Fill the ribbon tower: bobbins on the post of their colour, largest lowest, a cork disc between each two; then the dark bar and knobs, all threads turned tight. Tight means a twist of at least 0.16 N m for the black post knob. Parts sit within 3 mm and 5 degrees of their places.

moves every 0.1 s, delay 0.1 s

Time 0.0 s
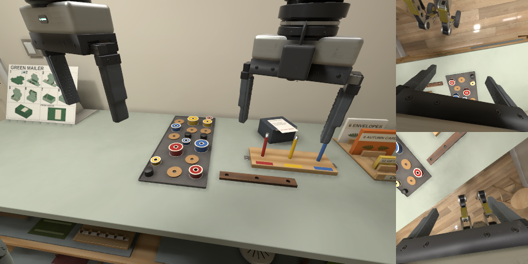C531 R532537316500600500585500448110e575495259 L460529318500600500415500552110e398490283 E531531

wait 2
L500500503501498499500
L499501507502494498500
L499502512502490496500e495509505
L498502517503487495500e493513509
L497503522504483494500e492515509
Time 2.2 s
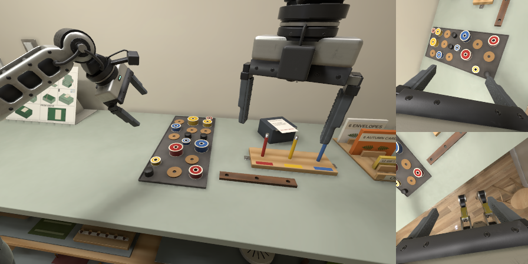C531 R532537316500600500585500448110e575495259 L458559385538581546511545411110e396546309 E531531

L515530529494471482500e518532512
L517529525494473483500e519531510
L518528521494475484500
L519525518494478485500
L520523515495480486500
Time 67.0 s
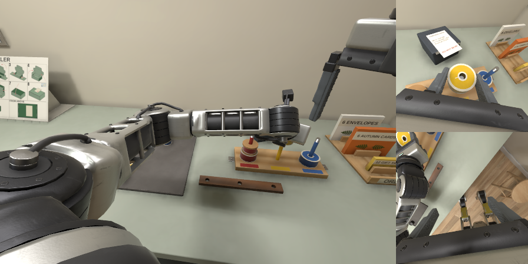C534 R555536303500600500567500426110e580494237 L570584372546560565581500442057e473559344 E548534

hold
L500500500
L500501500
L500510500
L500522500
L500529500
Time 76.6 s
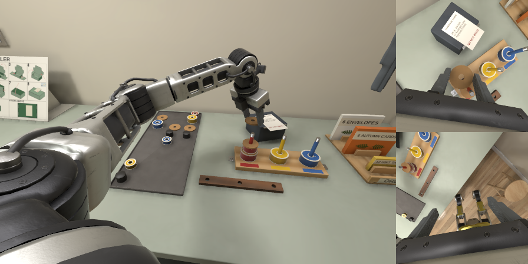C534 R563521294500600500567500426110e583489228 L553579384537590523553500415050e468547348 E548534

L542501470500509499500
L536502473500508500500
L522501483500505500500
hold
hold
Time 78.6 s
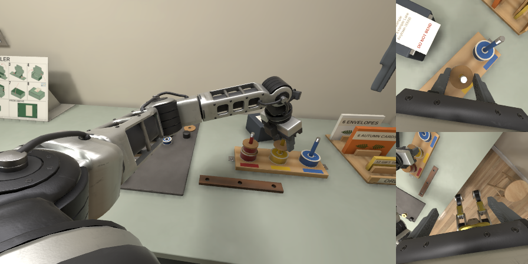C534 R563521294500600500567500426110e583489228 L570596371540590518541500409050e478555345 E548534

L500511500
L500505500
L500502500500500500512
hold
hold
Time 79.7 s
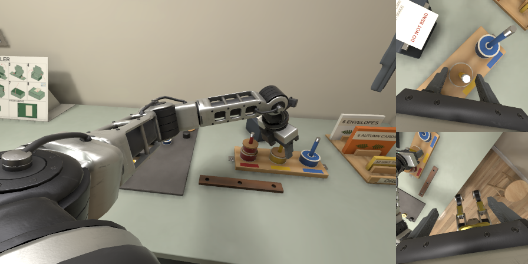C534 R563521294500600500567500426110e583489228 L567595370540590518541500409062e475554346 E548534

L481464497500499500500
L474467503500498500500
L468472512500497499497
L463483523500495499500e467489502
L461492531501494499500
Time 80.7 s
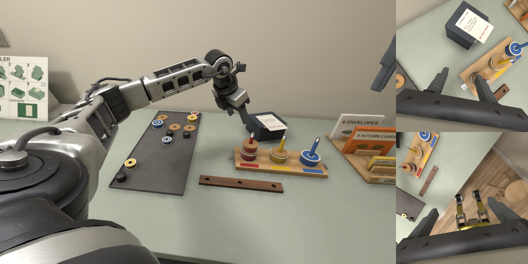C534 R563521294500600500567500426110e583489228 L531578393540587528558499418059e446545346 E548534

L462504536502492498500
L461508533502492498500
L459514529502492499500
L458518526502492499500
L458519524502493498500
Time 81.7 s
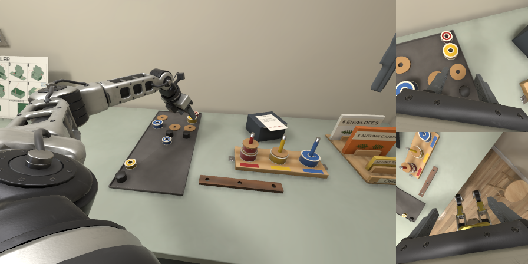C534 R563521294500600500567500426110e583489228 L485595423536582544578499437059e427544339 E548534

L463519517502494499500
L478511510
L493503503
L500500500
hold
L500502500
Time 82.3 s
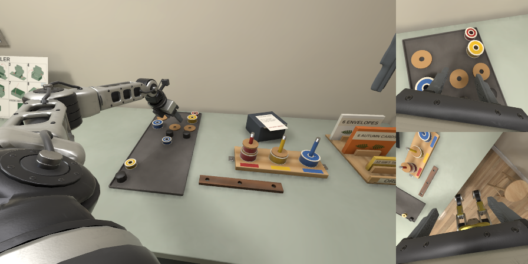C534 R563521294500600500567500426110e583489228 L475601428534581547581500442059e425544338 E548534

L500512500
L500523500
L500523500
L500517500
L500509500
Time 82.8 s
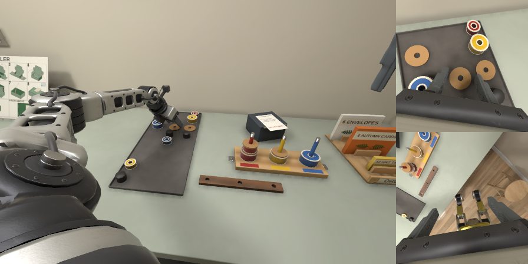C534 R563521294500600500567500426110e583489228 L475609428534581547581500442059e427547338 E548534

hold
hold
L500500500500500500488
hold
hold
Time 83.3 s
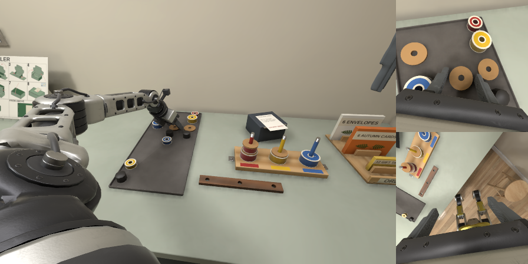C534 R563521294500600500567500426110e583489228 L475610428534581547581500441051e427548338 E548534

hold
hold
L500500500500500500495
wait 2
L501485499
L505471499
L519468496
L535474492500501500500
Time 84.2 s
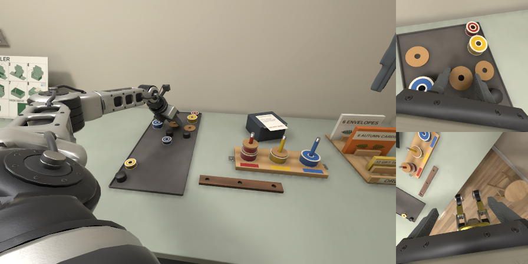C534 R563521294500600500567500426110e583489228 L477602428534581547581500442051e426545338 E548534

L545479489e512497508
L549483488500502500500e516501508
L550484487500502500500e520505509
L549487486499502500500e522505509
L549485486500502500500
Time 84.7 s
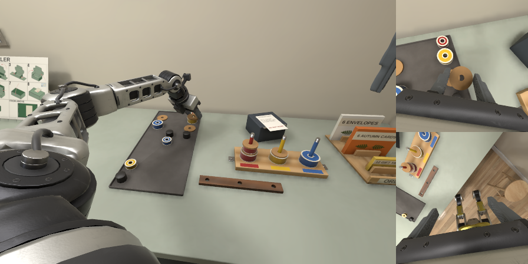C534 R563521294500600500567500426110e583489228 L502592421535581546580500439051e436546343 E548534

L549485485500502500500
L549486484500502500500
L549487483500503500500
L549488482500503500500
L548489480500503499500
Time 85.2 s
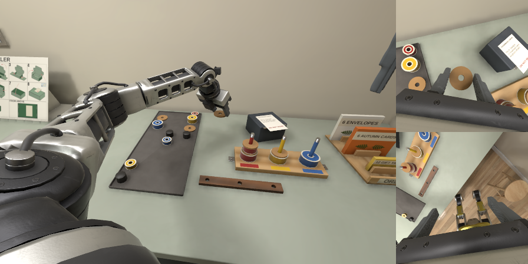C534 R563521294500600500567500426110e583489228 L529585412537582544577500436051e452548347 E548534

L547490478500503499500
L547491476500503500500
L546493473500504500500
L545496471500504500500
L544497471500504500500
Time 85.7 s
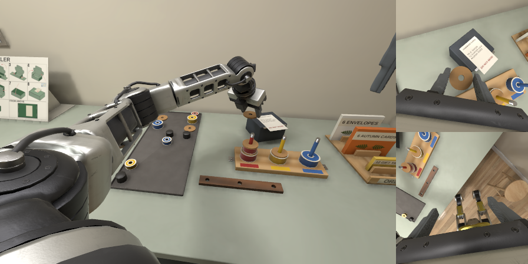C534 R563521294500600500567500426110e583489228 L554580399540581542573500431051e469548348 E548534

L544498470500504500500
L544499468500504500500
L543499468500504500500
L542500467500504500500
L541501467500504500500
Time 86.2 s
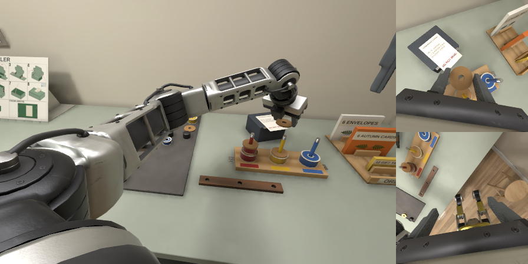C534 R563521294500600500567500426110e583489228 L578579381543582539567500426051e488548344 E548534

L540502468500504499500
L535502472500503499500
L521501483
L507500494
hold
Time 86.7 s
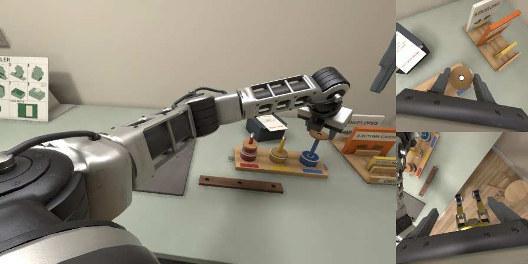C534 R563521294500600500567500426110e583489228 L595580368545581537564500423051e500548338 E548534

hold
L500504500
L500509500
L499511501
L499511501
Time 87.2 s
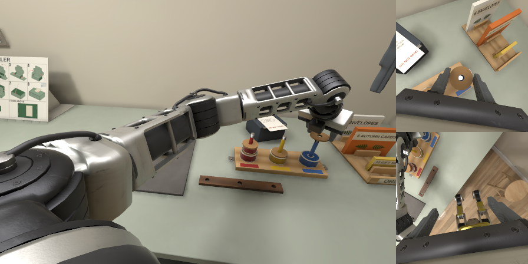C534 R563521294500600500567500426110e583489228 L595582368545581537563499423051e499549338 E548534

L500510500
L500509500
L500506499
hold
L500500500
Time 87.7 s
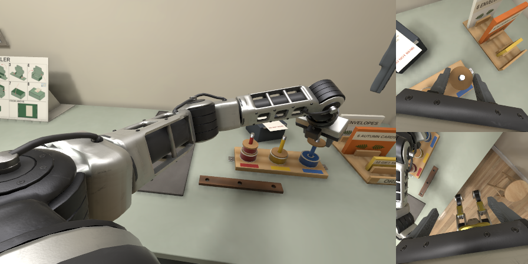C534 R563521294500600500567500426110e583489228 L595587368545581537564499423051e499551338 E548534

hold
L500502500
L500511500
L500522500
L500527500
L500526500
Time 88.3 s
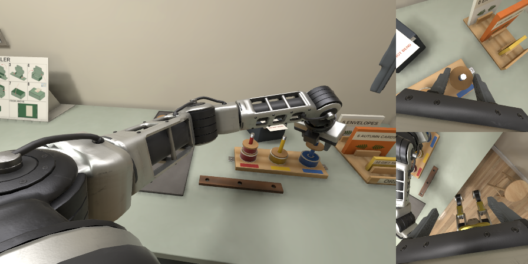C534 R563521294500600500567500426110e583489228 L595593368545581537564499423051e499554337 E548534

L500520500
L500512500
L500505500
L500501500500500500511
hold
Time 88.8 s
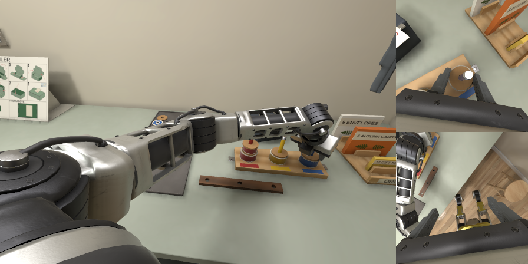C534 R563521294500600500567500426110e583489228 L595600368545581537563499423051e499557337 E548534

hold
hold
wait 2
L494487495
L488474490
L483465489
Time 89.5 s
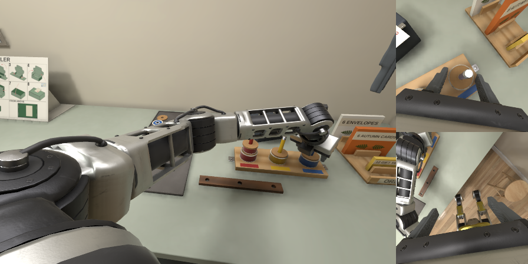C534 R563521294500600500567500426110e583489228 L593597366545581537563499423062e495556338 E548534

L480464490
L473466496500498501500
L465471505500497501500e471487513
L459481517500495500500e464489513
L456492526500494500493
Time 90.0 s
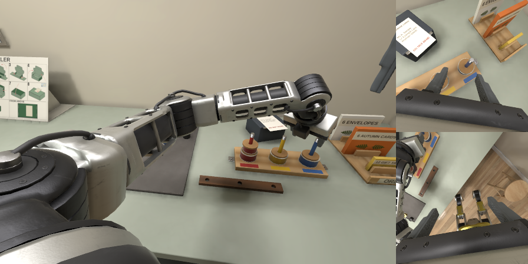C534 R563521294500600500567500426110e583489228 L578579365544581539566500425062e481549345 E548534

L454500530499493501500
L454503531499492500500
L454505531500491500500
L454507530500491500500
L455508530500491500500
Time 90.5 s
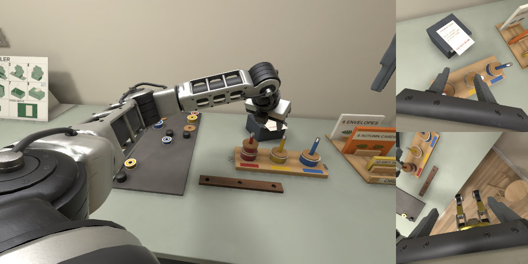C534 R563521294500600500567500426110e583489228 L553580382538581544576500435055e460549348 E548534

L455510530500491501500
L454511529500491501500
L454511528500491500500
L453511526500492500500
L453511525500493500500
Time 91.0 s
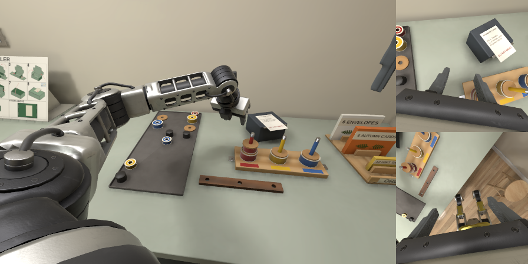C534 R563521294500600500567500426110e583489228 L528585398530581550586500449055e443547345 E548534

L453511525500493500500
L452511524500493500500
L452510523500494500500
L451510523500495500500
L451510522500495500500
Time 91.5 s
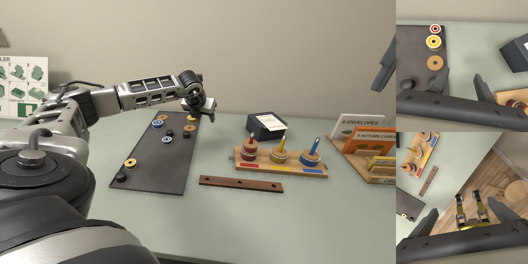C534 R563521294500600500567500426110e583489228 L502591411524581553592499460055e429544340 E548534

L451511521500495501500
L451511520500496501500
L451510520500496500500
L451509521500496500500
L451510520500496500500
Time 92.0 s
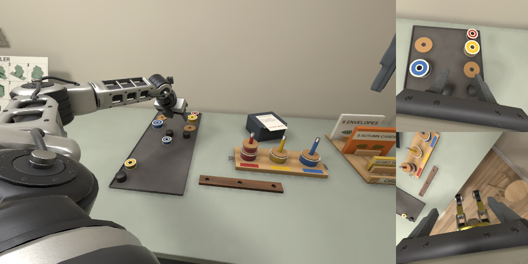C534 R563521294500600500567500426110e583489228 L475597423519582555595500468055e421540336 E548534

L452510519500496500500
L456509517500497500500
L474505510500498500500
L492502503
L500500500
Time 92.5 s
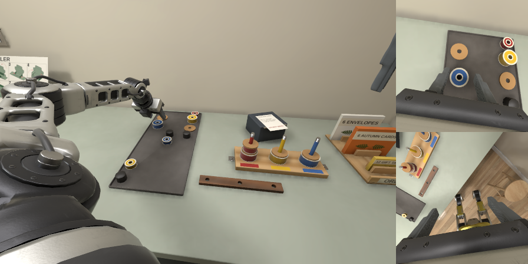C534 R563521294500600500567500426110e583489228 L455601431516582555596499473055e420540335 E548534

hold
L500502500
L500510500
L501519500
L500520500
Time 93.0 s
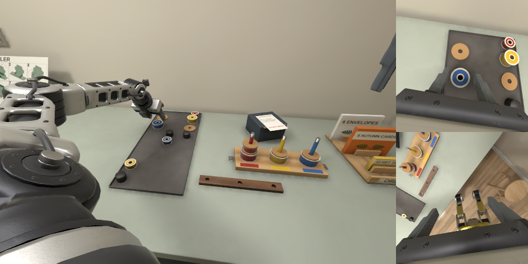C534 R563521294500600500567500426110e583489228 L455604431516582556596500473055e421541335 E548534

L500514500
L500507500
L500502500
hold
L500499500500500500487
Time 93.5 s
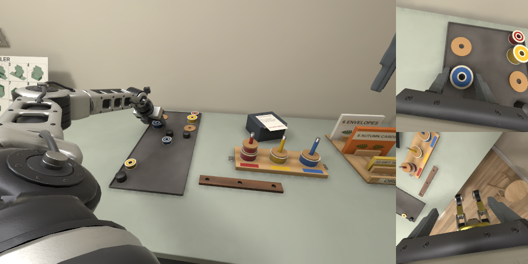C534 R563521294500600500567500426110e583489228 L455609431516582556596500473055e422543336 E548534

hold
L500500500
hold
L500500500500500500494
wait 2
L502485499
L506471498500501500500
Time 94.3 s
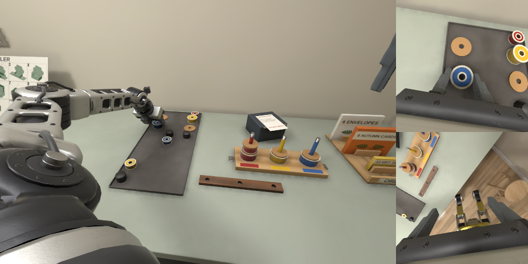C534 R563521294500600500567500426110e583489228 L455607431516582556596500473047e421542335 E548534

L522471495500503500500
L540480492500505500500
L550487490500506500500
L552490488500506500500e512504508
L554492487500506500500e515503509
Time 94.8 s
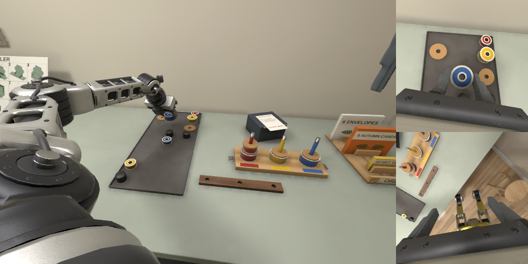C534 R563521294500600500567500426110e583489228 L476596426521582554594500465047e424542337 E548534

L554493486500507500500e517506509
L553493485500507500500
L552493484500506500500
L552492483500506499500
L551493482500506500500
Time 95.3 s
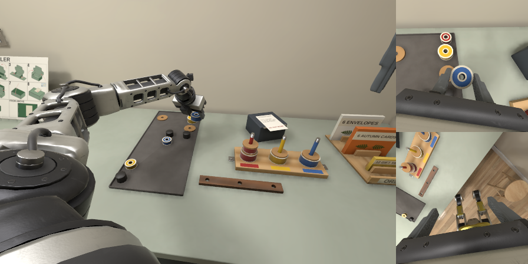C534 R563521294500600500567500426110e583489228 L505592417527581551589500454047e435546342 E548534

L551493481500506500500
L551493479500506500500
L550493477500506500500
L548493475500505500500
L548493475500505500500e529500505
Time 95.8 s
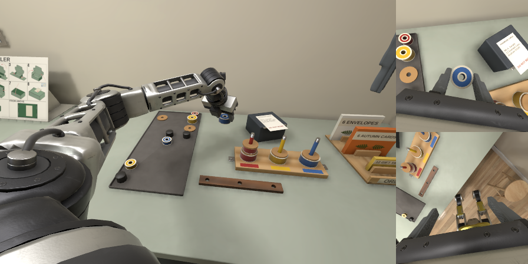C534 R563521294500600500567500426110e583489228 L532588405532582548583500444047e450549346 E548534

L548493474500506500500
L548493473500506499500
L547493473500506500500
L547492473500506500500
L547492472500507500500
